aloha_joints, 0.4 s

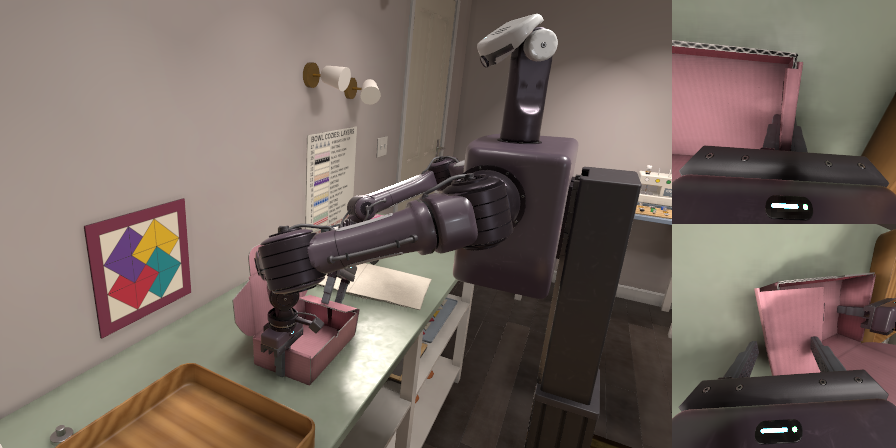R joints 72 41 -96 91 -48 9 136, 509 -58 902, -1 54 -84, -1 84 54, 75. L joints 73 38 -101 85 -67 -13 138, 500 190 835, 0 0 -100, -3 100 0, 9. Torso joints 812. Base. Camera -38 935 1517, 46 -83 -32, -87 -49 4
[1.273, 0.658, -1.759, 1.485, -1.163, -0.220, 2.410, 0.08, 1.264, 0.721, -1.670, 1.585, -0.840, 0.154, 2.375, 0.69, 0.812, 0.000, 0.000, 0.000]

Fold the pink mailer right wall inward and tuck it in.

[1.265, 0.649, -1.763, 1.471, -1.156, -0.218, 2.406, 0.07, 1.288, 0.638, -1.681, 1.563, -0.897, 0.082, 2.433, 0.48, 0.811, 0.000, 0.000, 0.000]
